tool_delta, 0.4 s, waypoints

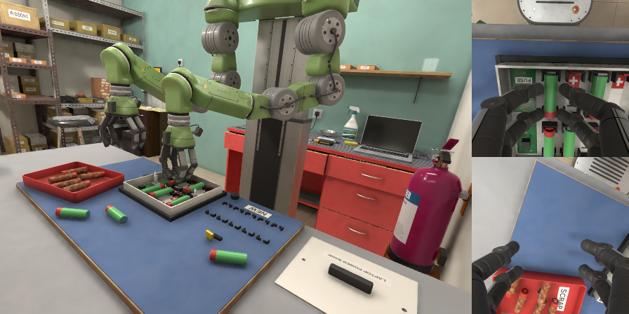R -346 209 756, 0 100 0, 98 0 -21, 77, tips 18 -46 146, 18 46 147, -18 46 147, -18 -46 147. L -147 266 659, 0 100 0, 80 0 -60, 17, tips 19 18 147, 18 -16 146, -18 -15 146, -18 16 146. Base. Camera 314, 2 28 96, 100 -9 0

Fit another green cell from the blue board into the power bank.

R499503499500500499496t500503500i500497500m500497500r500503500 L502500497500500500514t500507500i500492500m500491500r500508501 B500500500
